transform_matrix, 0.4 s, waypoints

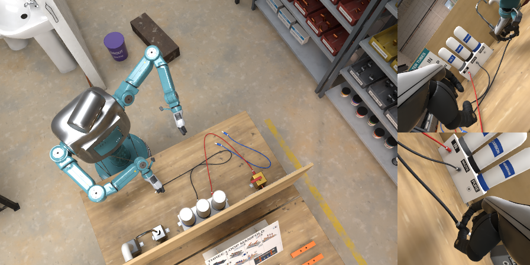R 580 -14 60, 14 -26 -96, 99 -2 15, 0, tips 17 36 105, 22 58 108, 7 45 63. L 478 339 179, 36 -5 -93, -81 47 -34, 14, tips 18 -27 106, 17 -67 108, 6 -43 74. Base. Camera 1062 -86 1897, -27 26 -93, 74 67 -3
right matrix: 0.060 0.989 0.139 0.580 0.966 -0.022 -0.258 -0.014 -0.252 0.149 -0.956 0.060; gripper: 0.000; thumb: 0.017 0.036 0.105; index: 0.022 0.058 0.108; middle: 0.007 0.045 0.063
left matrix: -0.458 -0.811 0.363 0.478 -0.880 0.473 -0.052 0.339 -0.130 -0.343 -0.930 0.179; gripper: 0.014; thumb: 0.018 -0.027 0.106; index: 0.017 -0.067 0.108; middle: 0.006 -0.043 0.074
base: 0.000 0.000 0.000

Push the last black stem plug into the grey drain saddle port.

right matrix: -0.202 0.953 0.224 0.585 0.946 0.249 -0.206 -0.048 -0.253 0.171 -0.952 0.076; thumb: 0.019 0.043 0.102; index: 0.020 0.050 0.103
left matrix: -0.457 -0.812 0.363 0.479 -0.880 0.473 -0.051 0.339 -0.130 -0.342 -0.930 0.178; thumb: 0.018 -0.027 0.107; middle: 0.006 -0.043 0.073
